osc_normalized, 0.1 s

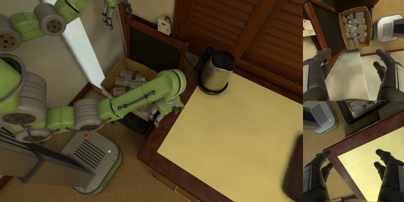R 370 -486 1084, 1 -1 -100, 91 -41 1, 111, tips 18 -63 147, 18 64 147, -18 64 147, -18 -64 147. L 653 -34 1170, 2 -1 -100, -98 20 -2, 110, tips 18 63 147, 18 -63 147, -18 -63 147, -18 63 147. Camera 84 -604 1831, 36 25 -90, 54 -84 -1

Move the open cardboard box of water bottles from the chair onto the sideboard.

[0.047, 0.019, -0.010, -0.023, -0.012, 0.186, -0.54, 0.000, 0.009, 0.006, 0.000, -0.026, 0.006, 0.000, -0.026, 0.006, 0.000, 0.026, 0.006, -0.001, 0.031, -0.022, 0.003, -0.029, -0.174, -0.53, 0.000, -0.011, 0.000, 0.000, 0.029, 0.000, 0.000, 0.029, 0.000, 0.000, -0.029, 0.000]
